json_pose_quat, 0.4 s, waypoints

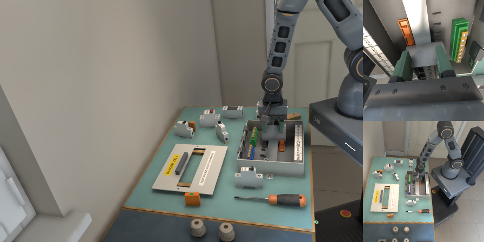R 304 -124 69, 0 0 -100, 87 -50 0, 44. Base. Camera 739 797 703, -10 -87 -49, -97 20 -16
{"arm": {"position": [0.304, -0.124, 0.069], "rotation": [0.001, -0.865, -0.502, 0.000], "gripper": 0.044}, "base": [0.000, 0.000, 0.000]}

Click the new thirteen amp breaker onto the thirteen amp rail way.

{"arm": {"position": [0.305, -0.125, 0.072], "gripper": 0.059}}
